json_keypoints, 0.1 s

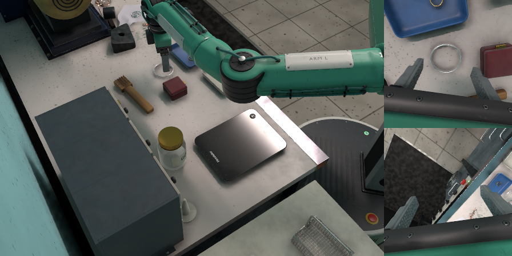R 531 -238 302, 0 0 -100, 0 100 0, 110. L 742 66 60, 0 1 -100, -42 91 1, 84. Camera 433 927 893, 15 -58 -80, -97 -22 -2
{"right": {"points": [530.5, -238.6, 421.6, 530.9, -303.3, 301.5, 530.6, -173.3, 301.8]}, "left": {"points": [742.4, 65.4, 180.4, 720.3, 113.3, 60.8, 764.4, 19.1, 60.1]}}

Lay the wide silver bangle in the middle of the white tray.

{"right": {"points": [530.7, -238.6, 421.5, 531.0, -303.4, 301.4, 530.8, -173.4, 301.6]}, "left": {"points": [744.1, 64.8, 173.9, 721.9, 112.6, 54.2, 766.0, 18.5, 53.6]}}
